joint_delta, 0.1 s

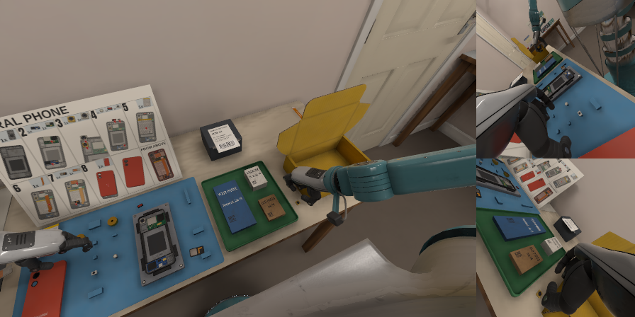R joints 52 86 -94 136 7 -41 70, 326 -298 60, 3 -2 -100, 95 32 3, 11, tips 17 27 106, 18 63 107, 6 44 74. L joints 19 53 -20 104 87 -78 -63, 385 280 74, 0 0 -100, -9 100 0, 39, tips 15 -10 116, 15 -84 116, 6 -43 74. Torso joints 340. Base. Head -23 52. Camera 126 -29 587, 57 -24 -78, -39 -92 0

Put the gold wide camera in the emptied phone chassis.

R463488491474409475611498t500502500i500500501m500500499 L483513513502511508490501t500500499i500500500m500500500 B500500500
